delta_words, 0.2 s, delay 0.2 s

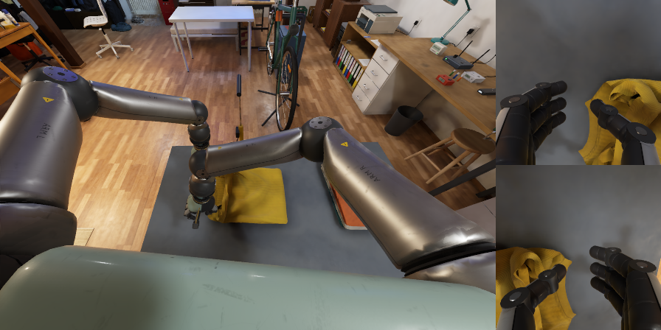R -184 654 229, -24 97 -2, -97 -24 -1, 30, tips 0 -25 145, 23 23 147, 0 23 146, -23 23 147. L -196 651 442, -10 99 0, 99 10 0, 30, tips 0 24 145, 23 -23 147, 0 -23 146, -23 -23 147. Base. Head 5 55. Camera 734, 0 82 57, 100 0 0

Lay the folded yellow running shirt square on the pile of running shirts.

R right 9 up 10 near 1 tipright 1 open 20t500488500i500512500m500512500r500512500 L right 8 up 11 away 3 tipright 2 open 20t500512500i500488500m500489500r500488500 B500500500
